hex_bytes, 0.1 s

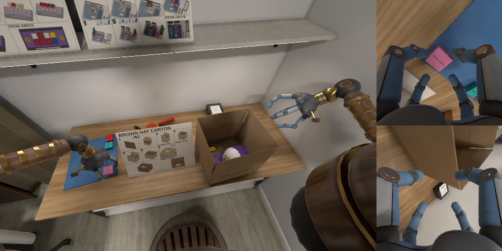R 478 588 539, -70 71 10, -39 -50 78, 99, tips 0 -60 179, 59 0 179, 0 59 179, -60 0 179. L -496 839 345, 0 100 -1, -96 0 -29, 78, tips 0 49 179, 49 0 179, 0 -49 179, -48 0 179. Base. Camera 906, 0 78 62, 100 0 0

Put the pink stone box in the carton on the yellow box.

8008008008008008007D38008008008008008008008008008008008008007F987C80080080099E800800800800800800800800800800800800800800800
